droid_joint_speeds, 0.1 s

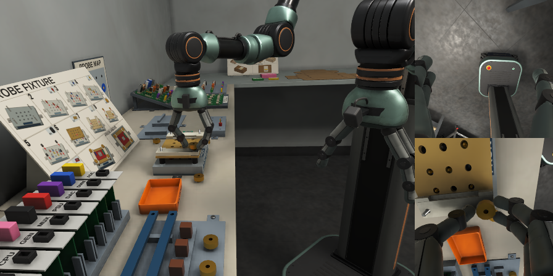R joints 27 -4 69 -3 -96 -133, 561 -209 84, 0 0 -100, -70 71 1, 23, tips 0 -20 145, 12 20 147, -12 19 146. L joints 13 -9 93 -10 -106 89, 484 183 114, 0 0 -100, 0 -100 0, 126, tips 0 75 145, 12 -74 147, -12 -74 147. Torso joints 880. Base. Camera 941 367 348, -56 -75 -35, -79 61 -5

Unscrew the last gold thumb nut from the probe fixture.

[0.00, 0.06, 0.00, 0.12, -0.04, 2.10, 0.82, 0.000, 0.000, 0.000, 0.000, 0.000, 0.000, 0.000, 0.000, 0.000, 0.00, 0.00, 0.00, 0.00, 0.00, 0.00, 0.00, 0.000, 0.000, 0.000, 0.000, 0.000, 0.000, 0.000, 0.000, 0.000, 0.000, 0.000, 0.000, 0.00]
